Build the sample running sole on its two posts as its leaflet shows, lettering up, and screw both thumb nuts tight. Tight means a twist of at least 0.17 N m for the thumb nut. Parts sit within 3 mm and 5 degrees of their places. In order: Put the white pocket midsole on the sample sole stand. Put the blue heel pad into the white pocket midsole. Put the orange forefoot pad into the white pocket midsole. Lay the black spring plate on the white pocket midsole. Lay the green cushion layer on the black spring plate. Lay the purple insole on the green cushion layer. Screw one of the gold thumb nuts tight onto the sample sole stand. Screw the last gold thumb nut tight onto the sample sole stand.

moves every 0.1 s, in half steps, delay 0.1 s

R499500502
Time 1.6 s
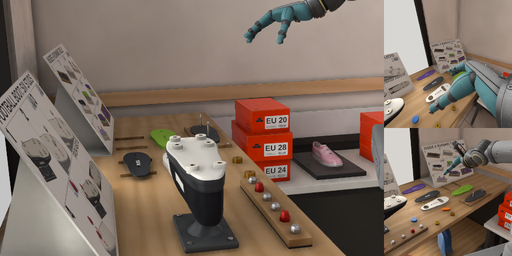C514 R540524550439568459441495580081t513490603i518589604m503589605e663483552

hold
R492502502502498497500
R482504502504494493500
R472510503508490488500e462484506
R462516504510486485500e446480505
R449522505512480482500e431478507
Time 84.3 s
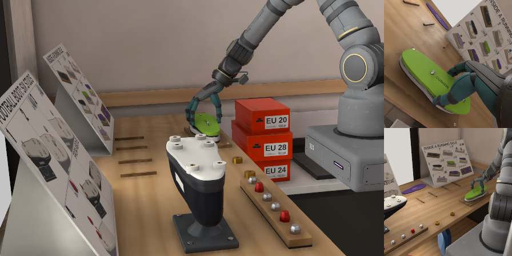C514 R508587630500600502401501483063t513503605i517577605m504580606e578489596

R496500499
R498500499
hold
R500500500
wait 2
R500502500
R500506500
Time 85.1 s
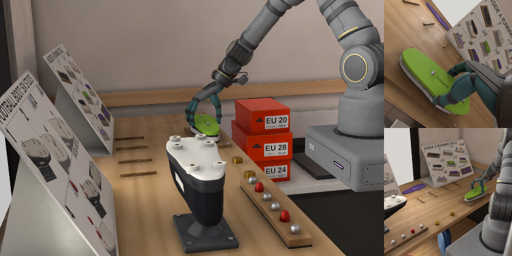C514 R508587629500600502401501483063t513502605i517577605m504580606e578490597

R500510500
R500508500
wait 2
Rt500515500i500490501m500495500
Rt500505500i500497500m500498500
Rt500499500i500501500m500501500
Rt500499500i500501500m500501500
Rt500498500i500502500m500502500
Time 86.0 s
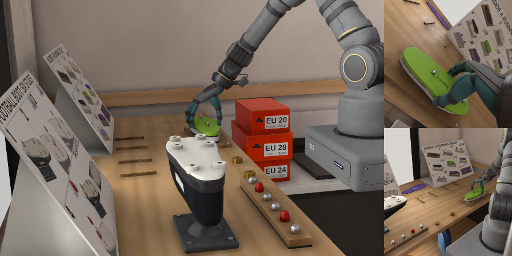C514 R508589629500600502401501483067t513500604i517579605m504581606e578490597

Rt500498500i500502500m500502500
Rt500494500i500505500m500505500
Rt500490499i500507500m500507500
Ri500507499
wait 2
Ri500501500
hold
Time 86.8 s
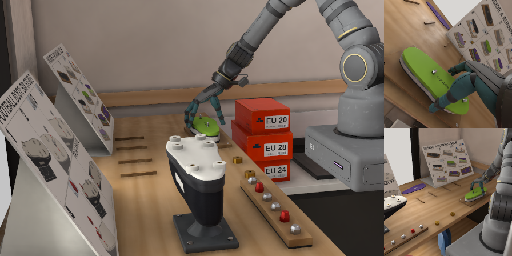C514 R508589629500600502401501483081t513489603i517588604m503589606e578490597

hold
R498496499
R492482497
R484466495504500501500
R468450486511500502500
R452444478515498503500
R430440468521498504500
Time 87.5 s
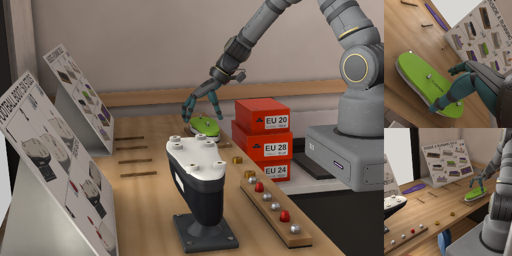C514 R506584629500600505401501483081t513489603i517588605m503589606e578488594

R414442460526500505500
R400446451530500505500
R396452444532500506500
R395454438532498506500
R400456430532498506500
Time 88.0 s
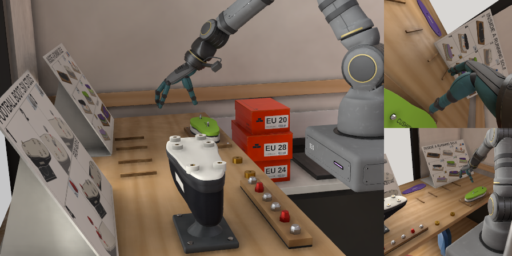C514 R486571620497597525401501483081t513489603i517588605m504589606e573487583

R413456421532500506500
R428456410532500506500
R445460397529500507500
R461468388524498506500
R470480385
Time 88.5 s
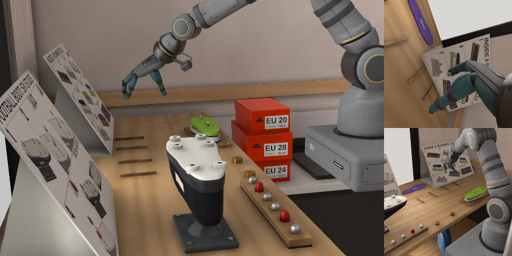C514 R467561602492588547402501482081t513489603i517588605m504589606e565489564

R473496384502498501500
R470516389489500498500
R464534395477500495500
R456550404467498492500
R447558413459498493500
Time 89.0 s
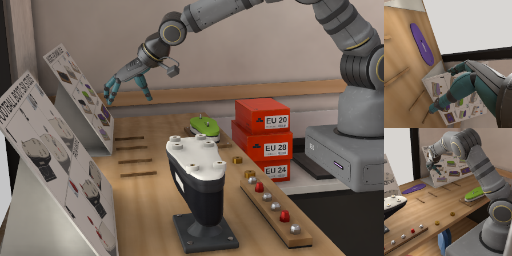C514 R460561576492588547402500482081t513489603i517588605m504589606e562494550

R441564416457498493500
R438564419457500493500
R440560424458498494500
R444554432461498494500
R452544445467498495500
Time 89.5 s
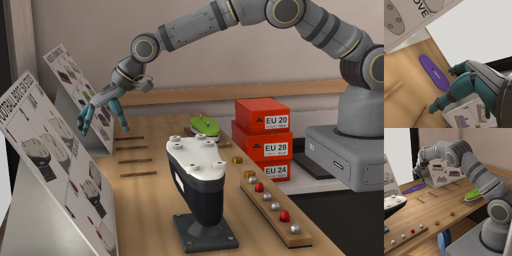C514 R447576556498598517402501481081t513489603i517588605m504589606e549508554

R463534459473500497500
R478520476
hold
hold
R499500502
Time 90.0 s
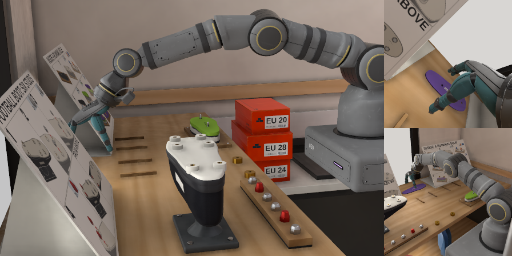C514 R440583546500600500402500481081t513489603i517588605m504589606e542521557

hold
hold
B501499500
B507493501
B516484502
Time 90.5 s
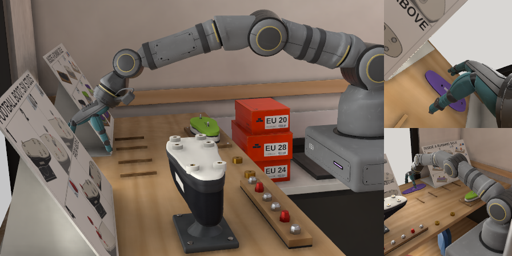C514 R439583546500600500402500480081t513489603i517588605m504589606e541521557

R495502504498500499500 B522478503
B521480503
B512488502
hold
hold
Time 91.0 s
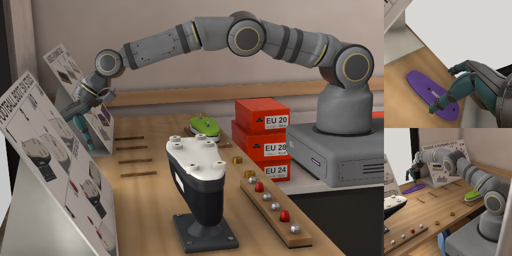C514 R429584552501600499402500480081t513489603i517588605m504589606e531522564

hold
hold
hold
hold
R502514501t500502501i500499501
R502528501t500506502i500496501m500498500
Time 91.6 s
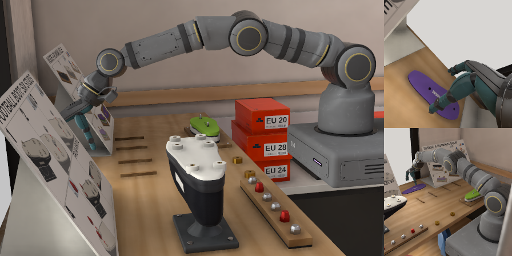C514 R429583552500600500402500480081t513489603i517588605m504589606e531522564

R501542503t500502501i500498501m500499500
R499544502t500499500i500502500
R499544502
R500540500502500501500
R502530501
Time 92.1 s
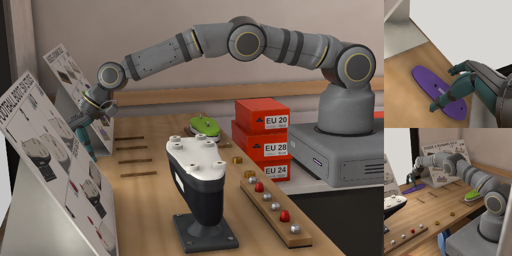C514 R429592552500600500402500480081t513491604i517587605m504588606e530525564

R502522501
hold
R499504502
hold
hold
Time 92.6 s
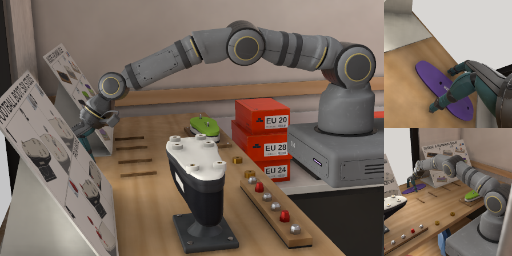C514 R430596552500600500402500480081t513491604i517586605m504588606e530527564

hold
R500500500
hold
R502502501
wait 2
R500502500
